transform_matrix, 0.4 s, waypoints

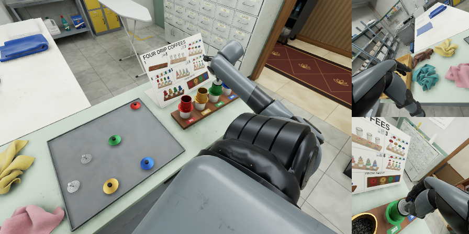R 333 -715 178, 2 -3 -100, 36 -93 3, 3, tips 17 36 123, 24 57 124, 6 56 124, -14 43 57. L 430 465 364, 0 0 -100, -98 -19 0, 96, tips 17 13 122, 29 -106 123, 6 -107 125, -18 -107 121. Base. Head -52 50. Camera 98 -61 659, 39 -50 -77, -79 -62 0
right matrix: 0.932 0.363 0.022 0.333 0.363 -0.931 -0.027 -0.715 0.010 0.033 -0.999 0.178; gripper: 0.003; thumb: 0.017 0.036 0.123; index: 0.024 0.057 0.124; middle: 0.006 0.056 0.124; ring: -0.014 0.043 0.057
left matrix: 0.186 -0.983 -0.004 0.430 -0.983 -0.186 -0.003 0.465 0.003 0.005 -1.000 0.364; gripper: 0.096; thumb: 0.017 0.013 0.122; index: 0.029 -0.106 0.123; middle: 0.006 -0.107 0.125; ring: -0.018 -0.107 0.121
base: 0.000 0.000 0.000
head: -0.906 0.881

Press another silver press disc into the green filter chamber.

right matrix: 0.931 0.364 0.022 0.334 0.364 -0.931 -0.027 -0.715 0.011 0.033 -0.999 0.155; gripper: 0.000; thumb: 0.019 0.046 0.120; index: 0.023 0.050 0.122; middle: 0.006 0.052 0.122; ring: -0.013 0.042 0.057
left matrix: 0.186 -0.983 -0.004 0.429 -0.983 -0.186 -0.004 0.466 0.003 0.005 -1.000 0.364
